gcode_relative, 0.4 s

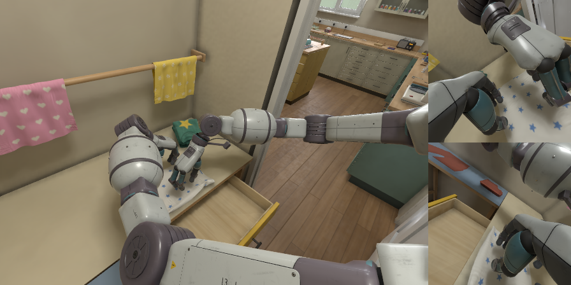R 628 4 866, 0 2 -100, 4 100 2, 36, tips 22 30 153, 30 86 154, 5 87 155. L 762 -2 869, 0 -2 -100, 4 100 -2, 36, tips 21 -30 153, 30 -86 154, 6 -87 155. Base. Camera 225 414 1526, 46 -64 -61, -75 -65 12

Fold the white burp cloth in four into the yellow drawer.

T1 G91 G1 X0.0 Y0.1 Z-1.8 A0.0 B0.0 C0.0 S36.7
T2 G91 G1 X-0.1 Y0.0 Z-2.8
